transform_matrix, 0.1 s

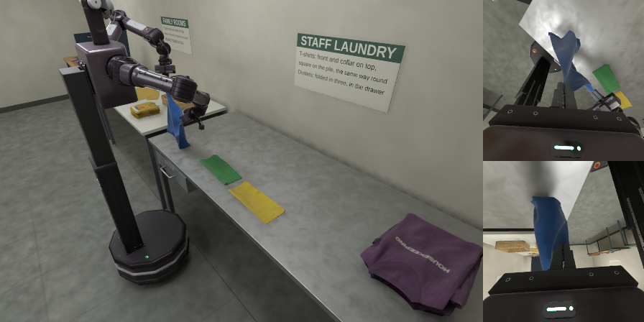R 347 -100 1034, -21 76 -61, -97 -26 1, 2. L 364 103 1201, -18 -18 -97, 68 -74 1, 2. Base. Camera -225 -1499 1693, 48 69 -54, 81 -59 -4
right matrix: 0.147 -0.967 -0.210 0.347 -0.596 -0.256 0.761 -0.100 -0.789 0.013 -0.614 1.034; gripper: 0.002
left matrix: 0.715 0.676 -0.177 0.364 0.652 -0.737 -0.180 0.103 -0.252 0.013 -0.968 1.201; gripper: 0.002
base: 0.000 0.000 0.000

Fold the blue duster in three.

right matrix: 0.137 -0.977 -0.164 0.348 -0.648 -0.213 0.732 -0.109 -0.750 0.006 -0.662 1.047; gripper: 0.004
left matrix: 0.643 0.744 -0.184 0.363 0.714 -0.668 -0.210 0.110 -0.279 0.004 -0.960 1.198; gripper: 0.004
